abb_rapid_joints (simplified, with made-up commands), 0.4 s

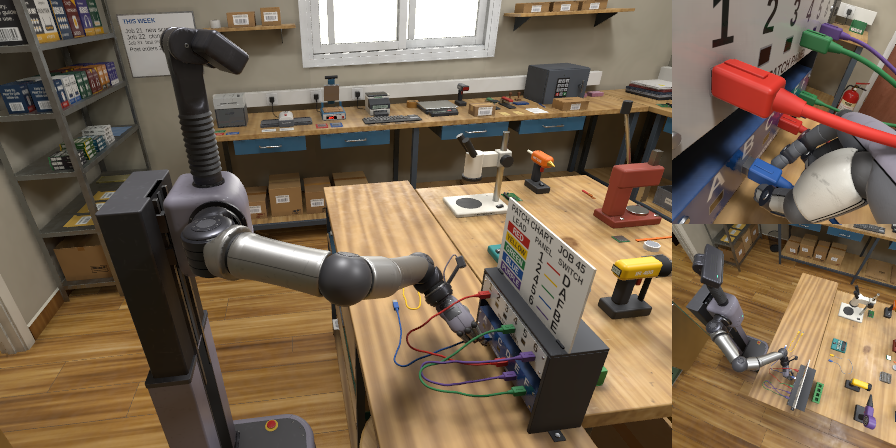R joints 93 37 62 89 42 85 -14, 615 -224 76, 59 -5 -81, 2 -100 7, 7, tips 12 26 104, 13 55 105, 5 37 53, -9 37 47. Torso joints 839. Base. Camera 251 -867 737, 8 88 -47, 99 -11 -4
MoveAbsJ [93.0,36.7,62.4,88.7,42.2,84.7,-14.3], v10, fine, tool0;
g_MoveTo 7.4;
Set_thumb [12.1,26.2,103.8];
Set_index [12.9,55.0,105.4];
Set_middle [5.0,37.4,52.6];
Set_ring [-8.8,36.5,46.8];
Set_torso [838.9];
Set_base [0.0,0.0,0.0];

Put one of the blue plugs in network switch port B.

MoveAbsJ [93.5,39.8,63.3,92.2,44.2,84.2,-13.5], v40, fine, tool0;
g_MoveTo 11.0;
Set_thumb [13.1,23.2,104.8];
Set_index [12.6,55.5,105.6];
Set_middle [5.0,37.0,60.3];
Set_ring [-8.8,33.4,53.7];
Set_base [-0.1,-0.1,0.0];
